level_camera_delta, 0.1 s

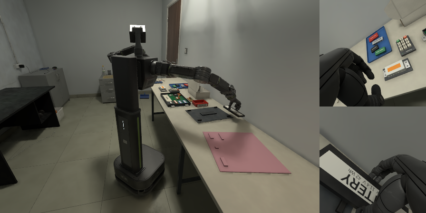R 600 496 1060, 0 100 -1, 98 0 20, 51, tips 12 5 105, 20 69 105, 5 69 105, -9 35 47, -18 35 43. L -133 234 1706, 0 100 0, -87 0 -50, 5, tips 15 -27 91, 15 -52 92, 5 -36 62, -8 -33 55, -17 -33 50. Base. Camera 572, 0 41 91, 100 -1 0

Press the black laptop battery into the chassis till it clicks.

R499498499500500500485t501520498i499489499m499490498r500500500l500500500 L498500499500500500499t500500500i500500500m500500500l500500500 B514519519
